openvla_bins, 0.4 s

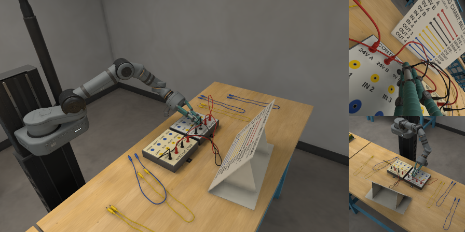R 129 30 1273, 73 66 -19, 33 -58 -74, 14. Base. Camera 832, -5 -83 -56

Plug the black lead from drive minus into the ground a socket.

129 133 131 128 127 129 0 128 128 128
